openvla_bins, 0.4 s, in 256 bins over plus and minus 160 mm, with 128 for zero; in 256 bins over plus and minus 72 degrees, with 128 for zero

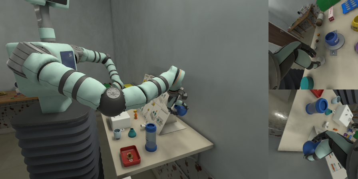R 230 103 676, 75 55 38, -66 52 54, 47, tips 13 9 105, 17 68 105, 3 69 106. L -196 125 1146, 4 95 30, 89 10 -44, 26, tips 13 -20 104, 17 -59 105, 3 -59 105. Base. Camera 1403, -4 -95 -30

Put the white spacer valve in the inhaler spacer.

128 128 128 128 128 128 102 128 128 128 128 128 128 128 128 128 129 140 132 128 128 128 83 128 128 128 128 128 128 128 128 128 128 128 128
